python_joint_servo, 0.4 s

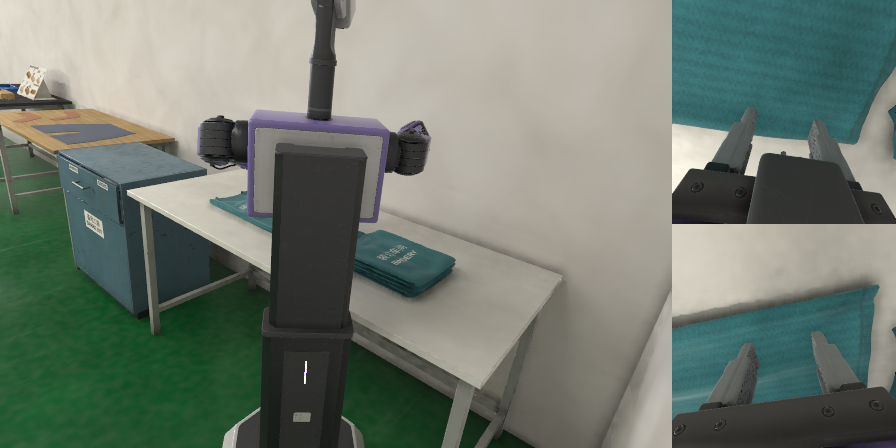R joints 93 23 54 77 -60 -66 -68, 551 -140 51, 0 0 -100, -69 -72 0, 59. L joints 73 17 78 94 -82 -89 64, 417 -10 49, 0 0 -100, -70 -72 0, 58. Torso joints 830. Base. Camera -1050 69 696, 92 -11 -38, -9 -99 9
right.servo_j([1.615, 0.398, 0.935, 1.344, -1.052, -1.151, -1.192])
right.gripper.move(0.059)
left.servo_j([1.267, 0.292, 1.363, 1.639, -1.435, -1.561, 1.112])
left.gripper.move(0.058)
torso.move(0.830)
base.move(0.000, 0.000, 0.000)

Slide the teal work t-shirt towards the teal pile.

right.servo_j([1.555, 0.369, 0.919, 1.281, -1.078, -1.099, -1.225])
left.servo_j([1.225, 0.268, 1.333, 1.582, -1.493, -1.500, 1.078])
